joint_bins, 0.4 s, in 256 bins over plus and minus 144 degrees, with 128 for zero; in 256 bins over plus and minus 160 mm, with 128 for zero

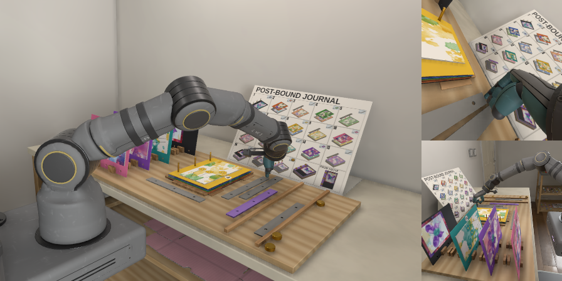R joints 50 58 42 72 13 32 -71, 635 -129 856, 18 10 -98, 85 49 20, 0, tips 17 37 67, 14 40 104, 5 37 62. Torso joints 490. Base. Camera -279 -631 1254, 75 60 -28, 64 -77 5

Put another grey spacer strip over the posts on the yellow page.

138 123 133 142 130 124 124 0 128 128 128 128 128 128 128 128 128 128 128 128 128
